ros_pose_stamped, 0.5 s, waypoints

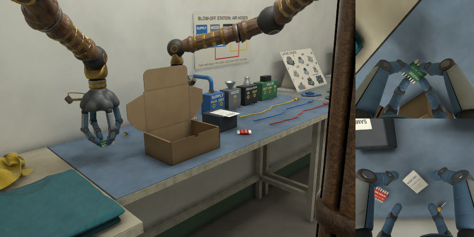R 812 -193 82, 1 0 -100, 72 70 0, 108, tips 0 -63 179, 63 0 179, 0 64 179, -64 0 179. L 704 249 82, 0 0 -100, 100 3 0, 41, tips 0 29 178, 26 0 177, 0 -32 179, -29 1 177. Base. Camera -273 712 436, 74 -61 -27, -65 -76 -4
right_pose: {position: {x: 0.8117, y: -0.1934, z: 0.0818}, orientation: {x: 0.389, y: 0.921, z: 0.001, w: 0.003}}
right_gripper: {position: 0.1077}
right_thumb: {thumb_x: 0.0000, thumb_y: -0.0633, thumb_z: 0.1791}
right_index: {index_x: 0.0630, index_y: 0.0000, index_z: 0.1793}
right_middle: {middle_x: 0.0002, middle_y: 0.0640, middle_z: 0.1791}
right_ring: {ring_x: -0.0638, ring_y: 0.0002, ring_z: 0.1788}
left_pose: {position: {x: 0.7045, y: 0.2488, z: 0.0820}, orientation: {x: -0.698, y: -0.716, z: 0.001, w: 0.000}}
left_gripper: {position: 0.0411}
left_thumb: {thumb_x: 0.0000, thumb_y: 0.0290, thumb_z: 0.1779}
left_index: {index_x: 0.0261, index_y: 0.0003, index_z: 0.1766}
left_middle: {middle_x: 0.0000, middle_y: -0.0318, middle_z: 0.1786}
left_ring: {ring_x: -0.0292, ring_y: 0.0007, ring_z: 0.1775}
base: {forward: 0.0000, left: 0.0000, turn_left: 0.000}

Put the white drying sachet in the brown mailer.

right_pose: {position: {x: 0.8131, y: -0.1916, z: 0.0702}, orientation: {x: 0.399, y: 0.917, z: -0.001, w: 0.000}}
right_gripper: {position: 0.1078}
right_thumb: {thumb_x: 0.0000, thumb_y: -0.0632, thumb_z: 0.1789}
right_index: {index_x: 0.0627, index_y: 0.0000, index_z: 0.1793}
right_middle: {middle_x: 0.0002, middle_y: 0.0633, middle_z: 0.1794}
right_ring: {ring_x: -0.0639, ring_y: 0.0003, ring_z: 0.1787}
left_pose: {position: {x: 0.7037, y: 0.2481, z: 0.0831}, orientation: {x: -0.698, y: -0.716, z: 0.001, w: 0.000}}
left_gripper: {position: 0.0263}
left_thumb: {thumb_x: 0.0000, thumb_y: 0.0192, thumb_z: 0.1733}
left_index: {index_x: 0.0142, index_y: 0.0001, index_z: 0.1706}
left_middle: {middle_x: 0.0001, middle_y: -0.0147, middle_z: 0.1710}
left_ring: {ring_x: -0.0167, ring_y: 0.0003, ring_z: 0.1718}
base: {forward: 0.0000, left: 0.0001, turn_left: 0.000}
